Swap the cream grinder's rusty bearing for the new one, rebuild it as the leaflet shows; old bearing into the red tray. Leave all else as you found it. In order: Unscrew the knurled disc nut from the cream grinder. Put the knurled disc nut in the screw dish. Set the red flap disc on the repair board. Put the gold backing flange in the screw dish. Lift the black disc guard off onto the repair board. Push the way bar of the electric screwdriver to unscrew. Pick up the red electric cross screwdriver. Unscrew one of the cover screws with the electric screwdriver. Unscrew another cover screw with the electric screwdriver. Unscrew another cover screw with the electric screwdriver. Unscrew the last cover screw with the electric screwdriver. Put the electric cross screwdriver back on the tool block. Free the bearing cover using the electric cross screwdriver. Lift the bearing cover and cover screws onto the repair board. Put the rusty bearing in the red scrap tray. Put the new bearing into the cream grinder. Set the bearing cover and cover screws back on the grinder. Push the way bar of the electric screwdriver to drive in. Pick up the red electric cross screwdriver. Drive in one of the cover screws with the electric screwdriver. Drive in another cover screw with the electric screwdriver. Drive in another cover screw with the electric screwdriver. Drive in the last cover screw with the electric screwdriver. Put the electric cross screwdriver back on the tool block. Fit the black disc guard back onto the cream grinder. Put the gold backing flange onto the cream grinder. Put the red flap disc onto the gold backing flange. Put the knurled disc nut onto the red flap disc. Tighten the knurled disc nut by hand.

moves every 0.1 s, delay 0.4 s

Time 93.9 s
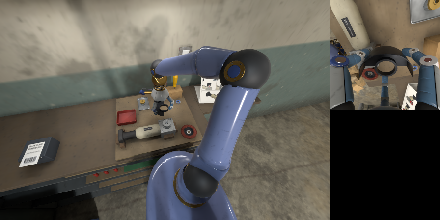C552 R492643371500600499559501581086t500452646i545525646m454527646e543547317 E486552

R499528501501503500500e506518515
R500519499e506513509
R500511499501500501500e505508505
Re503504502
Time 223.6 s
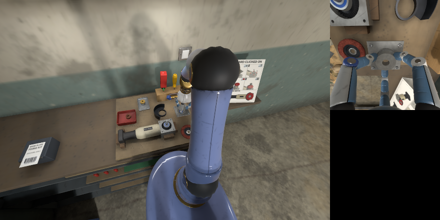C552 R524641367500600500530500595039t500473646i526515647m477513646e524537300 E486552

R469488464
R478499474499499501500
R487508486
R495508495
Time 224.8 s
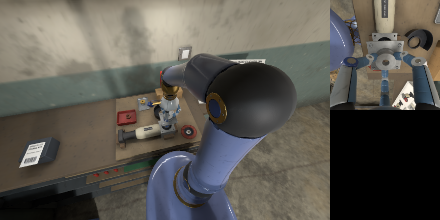C552 R505633346500600500529500596039t500473646i526515647m477513646e526531278 E486552

R496516497
R496519499501500500500
R498519499
R500517499
R501514499
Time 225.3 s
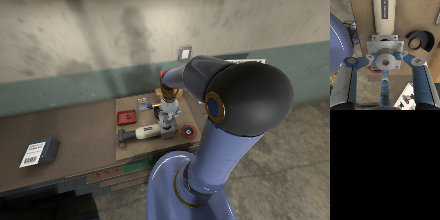C552 R504639345499600501529499596039t500473646i526515647m477513646e525531279 E486552

R500510500
R500506500
R500504500
R500503500
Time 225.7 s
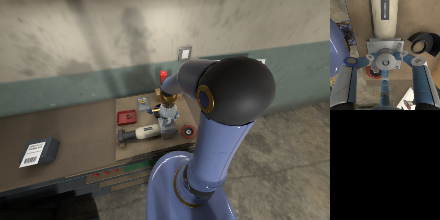C552 R504646345499600502529499596039t500473646i526515647m477513646e523532284 E486552

R500502500
R500501500
R500502500
R500502500
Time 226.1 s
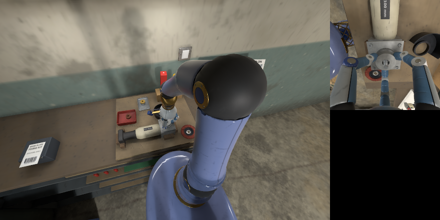C552 R503649345499600502529499596039t500473646i526515647m477513646e522532285 E486552

R501502500501501501500
R501502500
R501502500500501500500
R501502500i486492494m511493496
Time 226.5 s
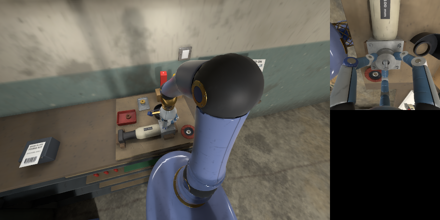C552 R503650345499600502529499596039t500473646i526515647m477513646e522533286 E486552

hold
hold
R500499500
R500498500
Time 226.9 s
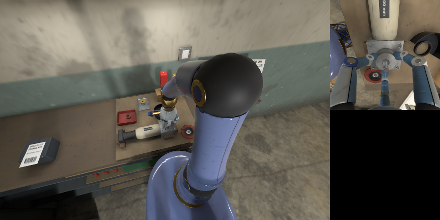C552 R504651345499600502531498595039t500473646i527514646m478513646e522533287 E486552

R500496499
R499496499
R499496500
R500496501
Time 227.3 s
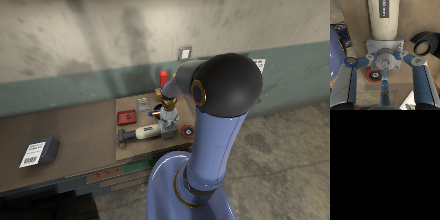C552 R504650345499600502531498595039t500473646i526514646m477512646e522533286 E486552

hold
hold
R500498500
R500499500
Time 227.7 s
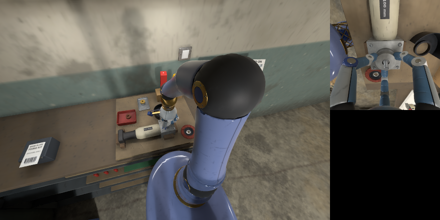C552 R504649345499600502531498595039t500473646i526514646m477512646e522532286 E486552

R500501500
R501502500
R501502500
R501502500
R501502500
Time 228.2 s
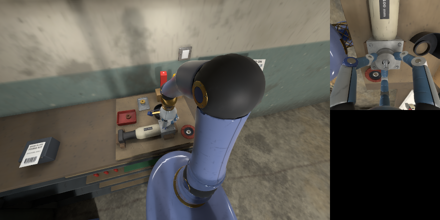C552 R503650345499600502531498595039t500473646i526515646m477512646e522533286 E486552

hold
hold
R500499500
Rm511495496
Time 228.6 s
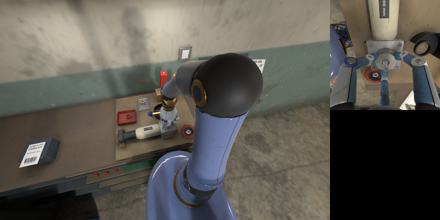C552 R504650345499600502531498595039t500473646i526514646m477512646e522533287 E486552

hold
hold
R500500500t500509497i488493495m509496497
R501501500t500504499i495497498m504498499
Rt500499500i501500500m499500500
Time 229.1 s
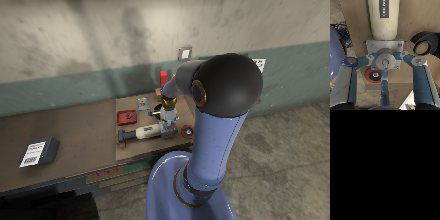C552 R504650345499600502531498595039t500473646i526514646m477512646e522533286 E486552

Rt500499500i501501500m499501500
Rt500498500i501501500m498501500
Rt500498500i501501500m498501500
Rt500496500i503502500m495503500
Rt500494500i504503500m494504500
Ri503502500m495504500
Ri500501500
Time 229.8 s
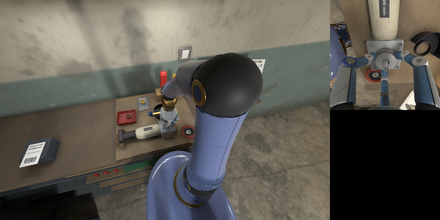C552 R504651345499600502531498595044t500470646i529516647m476513646e522533287 E486552

hold
hold
hold
hold
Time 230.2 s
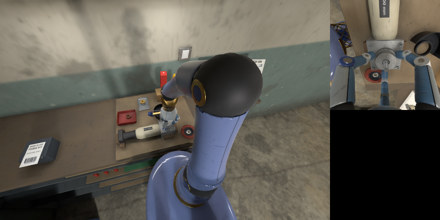C552 R504651345499600502531498595055t500465646i532518647m470517646e522533287 E486552

R500499500
R500492500
R500483500t500499500m499501500
R500475500500499500500
R500470500500497500500t500498500i502501500m498501500
R500474501502490500500t500497500i503502500m497502500
R500480503504483500500t500498500i502501500m498501500
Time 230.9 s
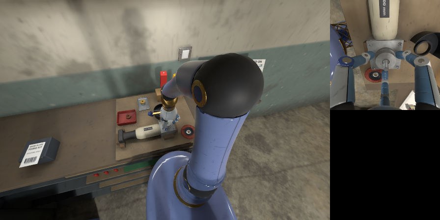C552 R504648345499600502531498595055t500464646i531518647m469517646e523532284 E486552

R499486505504480499500t500496500i504502500m496502500
R499490507504480499500t500498500i502501500m498501500
R499494510505479499500t500495500i505503500m495503500
R499497512505479499500t500498500i502501500m498501500
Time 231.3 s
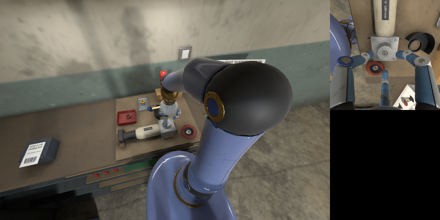C552 R504636346498600505517495598061t500461646i533519647m467519646e526531276 E486552

R498501514505480499500t500494500i505503500m495503500
R497505516505480498500t500498500i502501500m498501500
R497507518505479498500t500494500i506503500m494503500
R497508519505479498500t500499500i502501500m498501500
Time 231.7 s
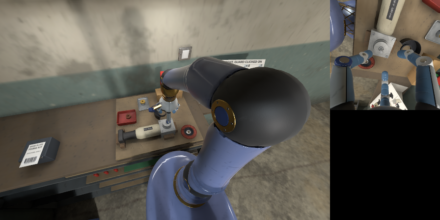C552 R504633349497599511489489599069t500458646i537521647m463521646e527531275 E486552

R498509519506480497500t500494500i506503500m494504500
R498509519506480497500t500498500i501501500m499501500
R497509519506480497500t500493500i506503500m494503500
R497508519506481497500t500499500i501501500m499501500
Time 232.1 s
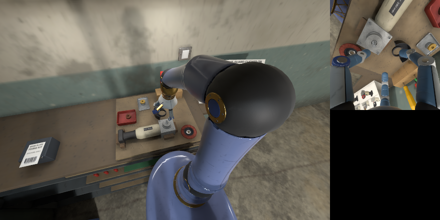C552 R502636357496598517455483588079t500452646i541524647m459523646e525532280 E486552

R497508519506480496500t500494500i506504500m494503500
R498508518506480496500t500499500i501501500m499501500
R498509518506481496500t500494500i506503500m494503500
R498508519507481495500t500499500i501501500m499501500
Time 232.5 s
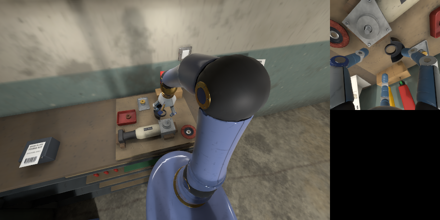C552 R501640366494597523431479569089t500447646i545526647m455526646e522533287 E486552

R497508518506481495500t500494500i506503500m494503500
R498507516506483495500t500494500i505503500m495503500
R499505510504489497500
hold
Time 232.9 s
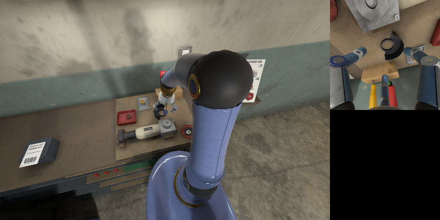C552 R500644374493595530412480543098t500443647i549528647m451528646e521535293 E486552

hold
R500499500
hold
hold
